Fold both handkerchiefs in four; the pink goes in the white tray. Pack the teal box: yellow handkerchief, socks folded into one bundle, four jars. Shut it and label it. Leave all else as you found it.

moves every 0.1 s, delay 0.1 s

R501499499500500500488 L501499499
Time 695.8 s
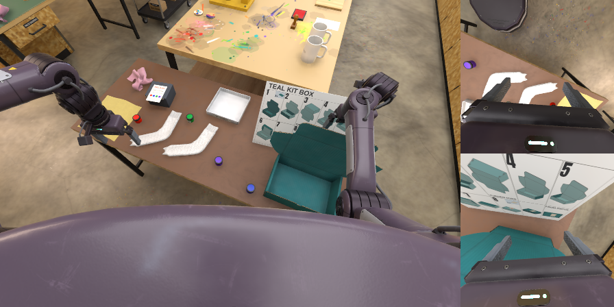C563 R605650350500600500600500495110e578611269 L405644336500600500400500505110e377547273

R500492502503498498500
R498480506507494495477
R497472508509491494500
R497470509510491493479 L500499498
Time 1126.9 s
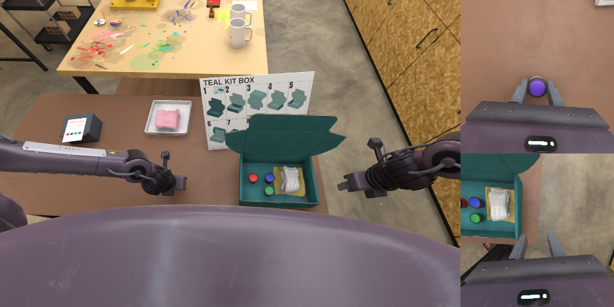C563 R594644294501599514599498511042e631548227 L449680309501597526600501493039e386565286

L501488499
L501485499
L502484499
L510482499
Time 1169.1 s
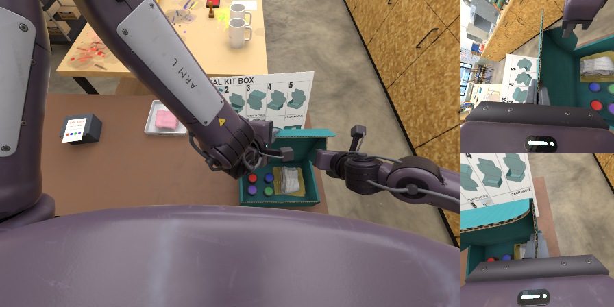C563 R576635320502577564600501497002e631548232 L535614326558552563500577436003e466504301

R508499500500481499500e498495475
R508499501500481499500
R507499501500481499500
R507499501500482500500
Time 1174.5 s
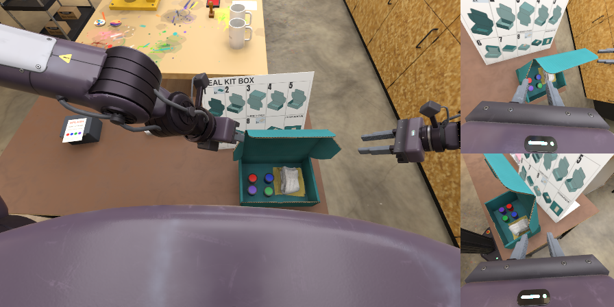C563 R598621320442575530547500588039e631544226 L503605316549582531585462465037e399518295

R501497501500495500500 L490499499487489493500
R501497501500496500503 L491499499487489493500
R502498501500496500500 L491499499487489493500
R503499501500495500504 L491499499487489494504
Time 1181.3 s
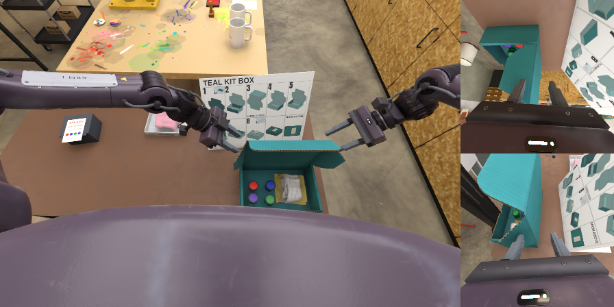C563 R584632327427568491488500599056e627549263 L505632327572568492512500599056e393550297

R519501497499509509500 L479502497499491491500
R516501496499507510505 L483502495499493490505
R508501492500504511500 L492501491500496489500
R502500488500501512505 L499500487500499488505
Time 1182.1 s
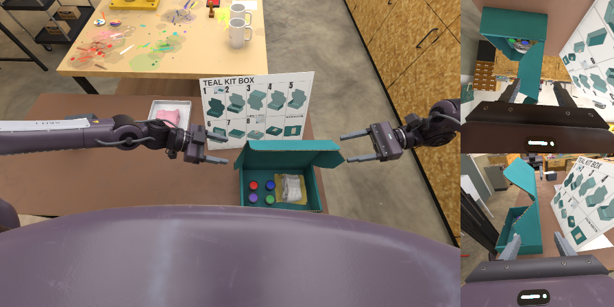C563 R593633321409542500500500600070e627554263 L498633320590543500500500600070e383558284

R499499498500500500500
R499499499
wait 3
R498499499 L500500499
hold
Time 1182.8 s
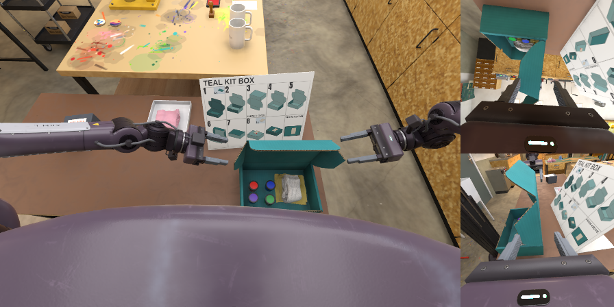C563 R593633321409542500500500600070e627554263 L499633320590543500500500600070e383558284

hold
hold
R496500496503500500500 L500500497503500500500
R494500494505500500500 L503500495505500500500
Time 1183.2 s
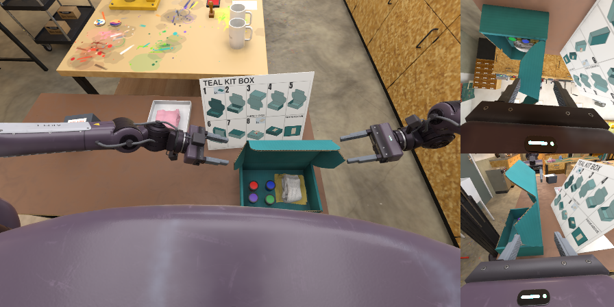C563 R592633321409542500499498600070e627554261 L499633320590543501500499600070e383558284

R493499494 L505499495504500500500
R492498497 L506500497
R492500497 L506500497
R491500495501500500500 L505500496
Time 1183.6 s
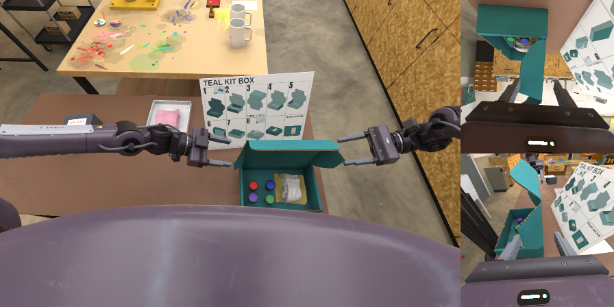C563 R589633320409542501500496600070e628554257 L502633319590543502500495600070e384559285

R490500493 L506500495
R490499493 L507499494
R490499493 L508499494
R489499494 L508499495
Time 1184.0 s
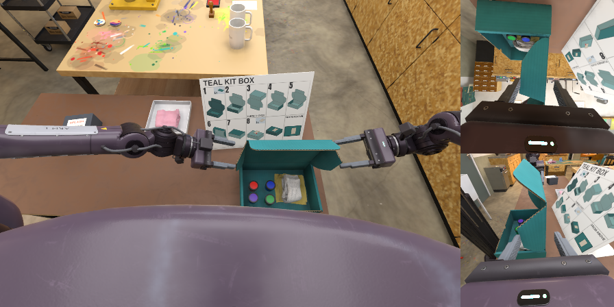C563 R585634317409542502499495600070e630554253 L505633317590543502500495600070e385560286

R488499495 L509500496
R487499496 L509500497
L505500498
hold
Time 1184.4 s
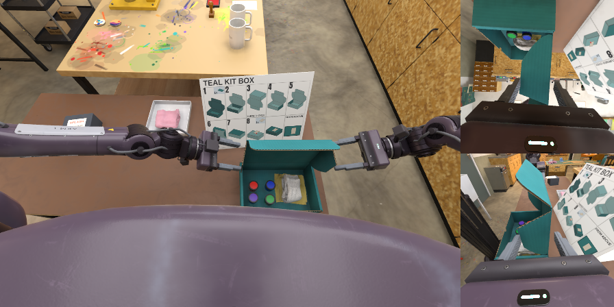C563 R581634316409542501499495600070e630554250 L509633316590543502500495600070e387562288

R498499499
L499499499
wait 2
R497499500 L501499500
R496499501 L502499502
R494499501 L504500502
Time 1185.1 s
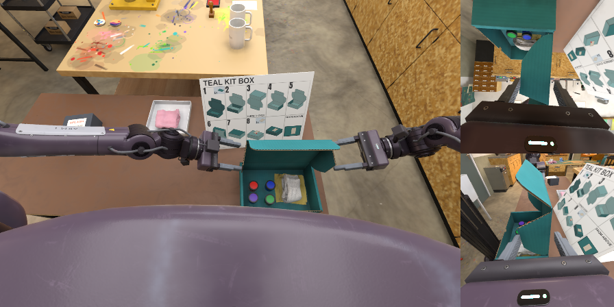C563 R581633316409542502499495600070e630554250 L509633316590543502500495600070e387562289

R492499501 L505500500
R491499500 L507499499
R491499500 L508499500
R490499500 L508499501
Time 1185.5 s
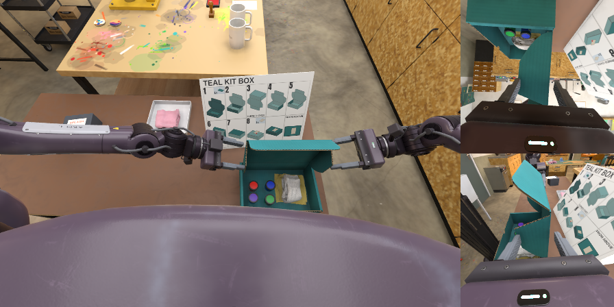C563 R578633317409542501499495600070e630555250 L512633317590543502500495600070e389563291

R490499500 L507499501
R493499500 L504499500
hold
L500500499
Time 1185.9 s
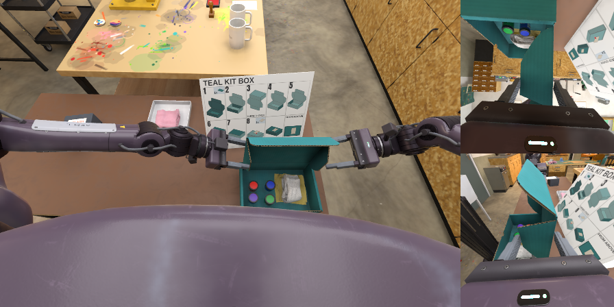C563 R575633317409542501499495600070e630555250 L515633317590543502500495600070e391563292

hold
hold
hold
hold
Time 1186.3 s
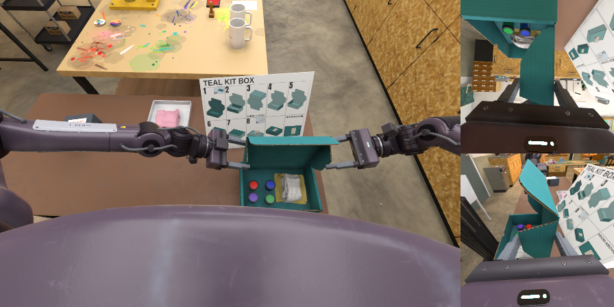C563 R575633317409542501499495600071e630555250 L515633317590543502500495600072e391564292

hold
hold
hold
R499499499500500500494 L499499500500500500494
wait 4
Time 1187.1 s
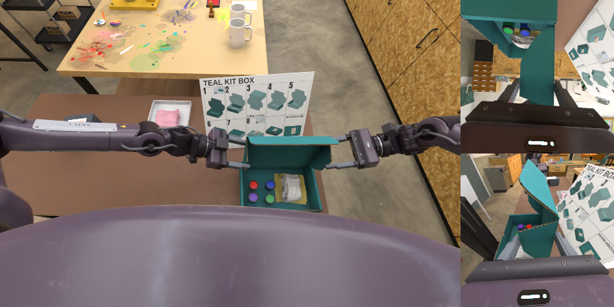C563 R575633317409542501499495600071e630555250 L515633317590543502500496600071e391563292

hold
R498499499500500500492 L499499499500500499492
R497499499 L500499499
R496499499 L501500499
R495499499 L502500499
L503500499
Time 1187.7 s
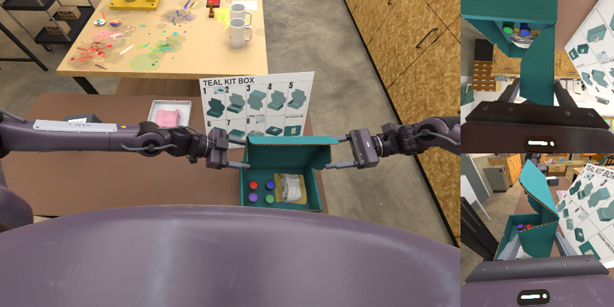C563 R575633317409542502500496600071e630555250 L515633317591542502500496600071e391564292

R494499499
L503500498501501500500
hold
hold
